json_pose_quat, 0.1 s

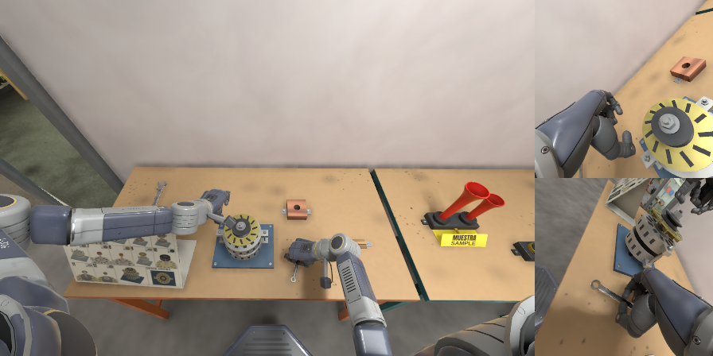R 379 -108 28, 0 2 -100, 35 94 2, 1, tips 18 34 106, 19 56 108, 7 44 67, -10 41 60, -22 41 54. L 501 153 191, 14 -3 -99, -96 25 -14, 20, tips 17 -22 107, 17 -71 108, 6 -43 74, -10 -40 66, -22 -39 59. Base. Head 0 50. Camera 111 1 837, 64 0 -77, 0 -100 0
{"right": {"position": [0.379, -0.108, 0.028], "rotation": [0.001, 0.176, 0.984, 0.009], "gripper": 0.001, "thumb": [0.018, 0.034, 0.106], "index": [0.019, 0.056, 0.108], "middle": [0.007, 0.044, 0.067], "ring": [-0.010, 0.041, 0.060], "little": [-0.022, 0.041, 0.054]}, "left": {"position": [0.501, 0.153, 0.191], "rotation": [0.044, -0.611, 0.788, -0.054], "gripper": 0.020, "thumb": [0.017, -0.022, 0.107], "index": [0.017, -0.071, 0.108], "middle": [0.006, -0.043, 0.074], "ring": [-0.010, -0.040, 0.066], "little": [-0.022, -0.039, 0.059]}, "base": [0.000, 0.000, 0.000], "head": [0.001, 0.871]}

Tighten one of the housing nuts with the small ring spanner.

{"right": {"position": [0.378, -0.108, 0.028], "gripper": 0.000, "thumb": [0.018, 0.038, 0.105], "index": [0.019, 0.053, 0.106], "middle": [0.007, 0.045, 0.067], "ring": [-0.010, 0.042, 0.060], "little": [-0.021, 0.041, 0.054]}, "left": {"position": [0.490, 0.139, 0.224], "rotation": [0.056, -0.593, 0.801, -0.065], "middle": [0.006, -0.044, 0.073], "little": [-0.021, -0.039, 0.059]}}
